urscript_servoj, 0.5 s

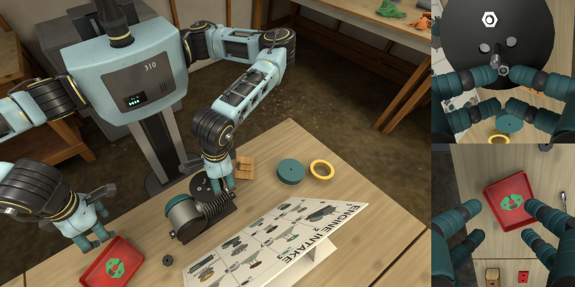R joints 119 67 -109 118 104 -92 49, 411 -265 216, 0 0 -100, 100 0 0, 41, tips 18 -29 131, 19 29 131, -19 28 131, -19 -29 131. L joints 101 25 -96 97 100 -88 58, 450 44 181, 0 0 -100, -97 24 0, 8, tips 19 12 109, 19 -12 109, -19 -10 109, -19 10 109. Torso joints 654. Base. Camera 706 -87 723, -54 28 -79, 54 84 -7
servoj([2.0855, 1.1700, -1.8980, 2.0597, 1.8128, -1.6085, 0.8625]) # right
rq_move(160) # right
set_thumb([0.018, -0.029, 0.131]) # right
set_index([0.019, 0.029, 0.131]) # right
set_middle([-0.019, 0.028, 0.131]) # right
set_ring([-0.019, -0.029, 0.131]) # right
servoj([1.7640, 0.4312, -1.6697, 1.6961, 1.7431, -1.5301, 1.0060]) # left
rq_move(237) # left
set_thumb([0.019, 0.012, 0.109]) # left
set_index([0.019, -0.012, 0.109]) # left
set_middle([-0.019, -0.010, 0.109]) # left
set_ring([-0.019, 0.010, 0.109]) # left
set_torso([0.654])
set_base([0.000, 0.000, 0.0000])

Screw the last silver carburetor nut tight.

servoj([2.0860, 1.1695, -1.8976, 2.0587, 1.8134, -1.6093, 0.8623]) # right
set_middle([-0.019, 0.029, 0.131]) # right
servoj([1.8268, 0.4252, -1.7258, 1.7664, 1.7890, -1.4787, 2.3275]) # left
rq_move(238) # left
set_thumb([0.019, 0.012, 0.110]) # left
set_index([0.019, -0.013, 0.109]) # left
set_middle([-0.019, -0.011, 0.109]) # left
set_ring([-0.019, 0.011, 0.109]) # left
set_base([0.000, 0.000, 0.0001])
